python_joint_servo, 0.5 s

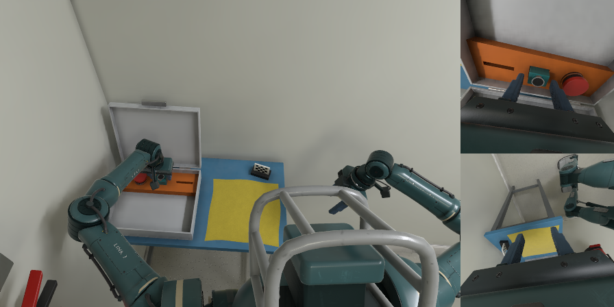R joints 68 70 -61 121 98 -84 -31, 386 -234 166, 5 34 -94, -99 16 1, 54. L joints 95 42 -114 71 -83 59 -163, 604 310 62, 22 -4 -97, 18 98 0, 53. Torso joints 369. Base. Camera -86 160 1034, 62 -9 -78, -11 -99 3
right.servo_j([1.183, 1.217, -1.062, 2.113, 1.718, -1.468, -0.544])
right.gripper.move(0.054)
left.servo_j([1.658, 0.739, -1.996, 1.234, -1.454, 1.030, -2.846])
left.gripper.move(0.053)
torso.move(0.369)
base.move(0.000, 0.000, 0.000)

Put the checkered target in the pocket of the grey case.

right.servo_j([1.184, 1.217, -1.061, 2.112, 1.719, -1.469, -0.544])
left.servo_j([1.729, 0.632, -2.009, 1.388, -1.495, 1.035, -2.655])
left.gripper.move(0.080)
